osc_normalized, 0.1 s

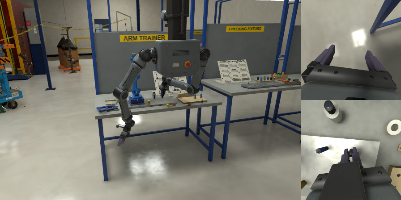R 528 -60 812, 32 8 -94, 26 -97 0, 13. L 134 465 519, -8 46 -88, 87 -40 -28, 94. Base. Camera -1516 616 1456, 92 -24 -31, -26 -97 -2

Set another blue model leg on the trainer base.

[0.000, 0.000, 0.000, -0.009, -0.003, 0.001, 0.33, 0.000, 0.000, 0.000, 0.000, 0.000, 0.000, -1.00, 0.000, 0.000, 0.000]
